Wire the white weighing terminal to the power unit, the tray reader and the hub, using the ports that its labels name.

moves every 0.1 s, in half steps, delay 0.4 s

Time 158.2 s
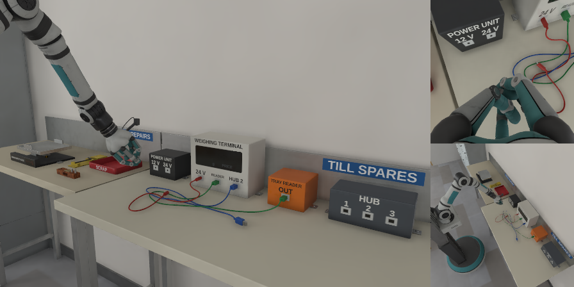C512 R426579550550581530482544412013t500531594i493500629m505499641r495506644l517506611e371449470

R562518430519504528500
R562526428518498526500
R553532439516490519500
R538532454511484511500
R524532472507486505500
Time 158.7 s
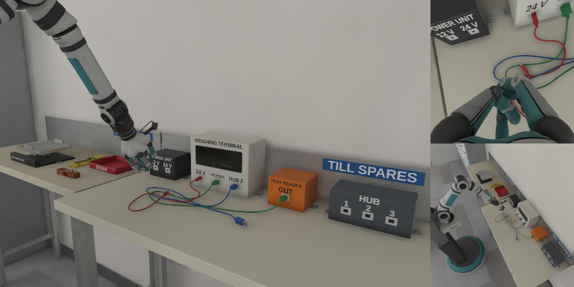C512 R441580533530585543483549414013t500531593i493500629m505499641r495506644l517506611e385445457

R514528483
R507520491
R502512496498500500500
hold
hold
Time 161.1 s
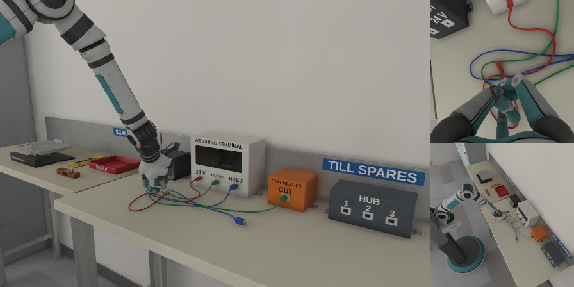C512 R453592520512583554482556419034t500531593i493501629m513518647r487518647l517506611e402454451

R501512512
R501514506
R500514504
R500510504
R500508502
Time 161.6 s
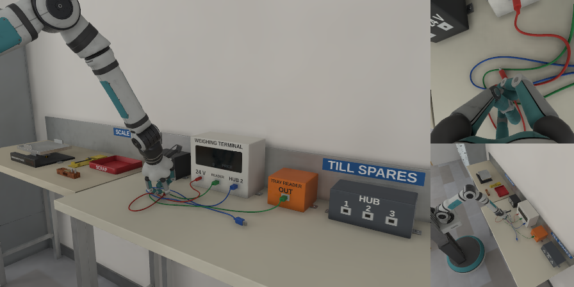C512 R454596527512584553482555418034t500531593i493501629m513518647r487518647l517507611e403459455

R500508500
R500504500
hold
hold
hold
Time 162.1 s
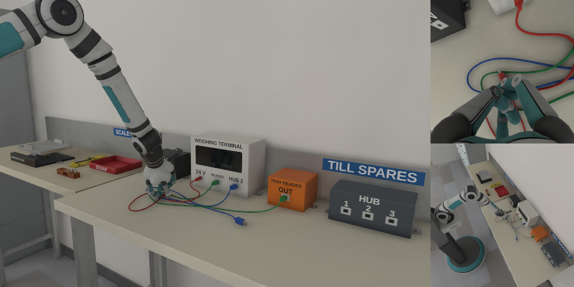C512 R455599528512584553482555418034t500531593i493501629m513518647r487518646l517506611e404462457

Rm494493500r506493500
Rm490486491r510487492
Rm489485490r511485490
Rm488485488r511486488
Rm486489488r513487488
Rm484491487r512487488
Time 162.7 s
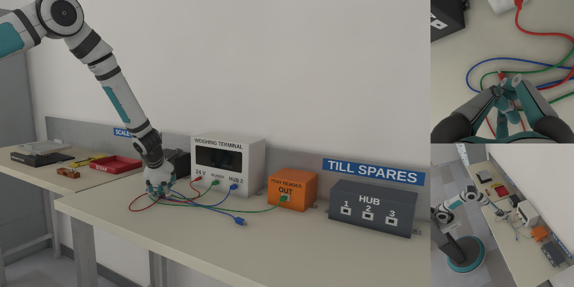C512 R455599528512584553482554418033t500531593i493502629m513518647r488517646l517507611e404462457

Rm480494487r512487488
Rm480494486r513488487
hold
hold
R498492498
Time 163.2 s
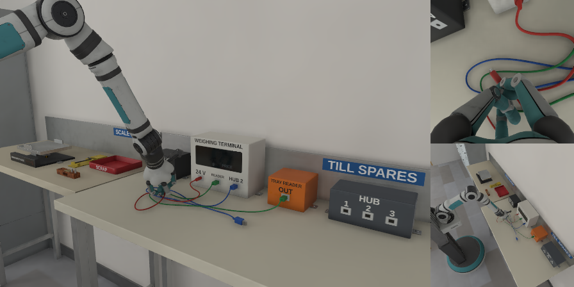C512 R455600528512584553482555418017t500531593i493500629m508502639r492507642l517506611e405462457

R498484498
R500478498
R500474498
R500470498
R498472498
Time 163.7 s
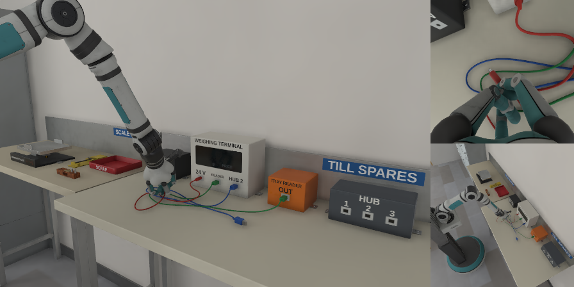C512 R455600528512584553482555418016t500531593i492500628m507502639r492507642l517506610e404462457

R498482498
hold
hold
hold
R500498498
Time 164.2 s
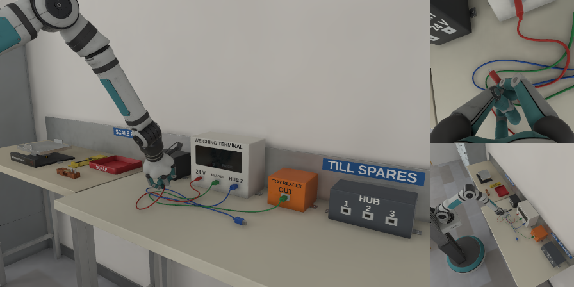C512 R455593528512584553482555418016t500531593i492500628m507501639r492507642l517506611e402458455

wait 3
R494478505502506498500
R489460513500512496500
R475456530493516487500
R464468545486516477500
R457480552481510470500
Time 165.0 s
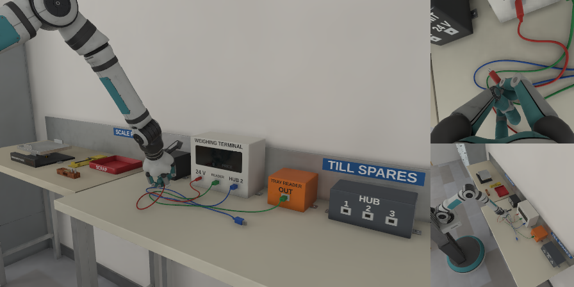C512 R455592528512584553482555418016t500531592i492500628m507501639r492507642l517506611e402457455

R459492554481504466500
R461504556485508467500
R463510558489516473500
R471512553498526480500
R478514544507534487500
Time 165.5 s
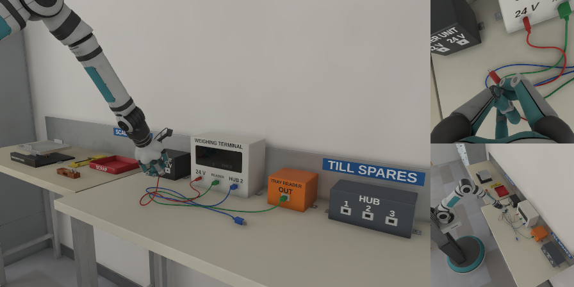C512 R449584537530584544481551416016t500531593i492500628m507501639r492507642l517506610e390451460

R486518539511536491500
R492520539513536493500
R497524538513532493500
R503524536511526493500
R509522531510514495500
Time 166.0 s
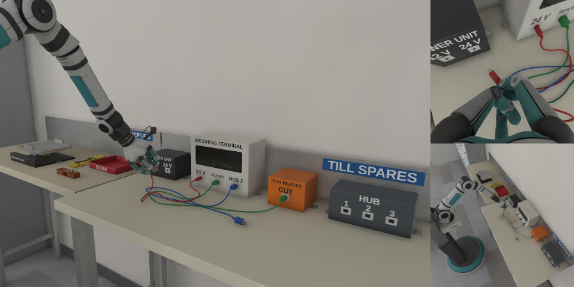C512 R441586550553579532478548415016t500531592i492500628m507501639r492507642l517506610e379458474

R513520527508506497500
R512514517504502498500
R507506509
hold
R500498500
